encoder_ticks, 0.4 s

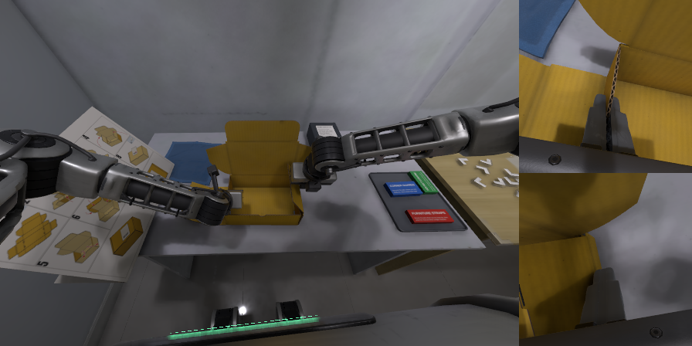R joints 88 45 -116 116 -124 64 -90, 424 -175 94, 31 -2 -95, -11 -99 -1, 0. L joints 77 22 -125 108 16 -67 114, 450 66 41, 67 -7 -74, -10 -99 1, 2. Torso joints 443. Base. Head -5 50. Camera 116 -7 544, 64 -6 -77, -9 -100 0
3045,2558,732,3371,635,2779,1020,0,2925,2303,631,3273,2231,1282,3343,2,443,0,0,2048,1988,2622

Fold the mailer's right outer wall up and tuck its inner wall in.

3061,2380,729,3307,680,3006,1125,51,2913,2298,625,3262,2220,1283,3349,0,443,0,0,2048,1989,2620
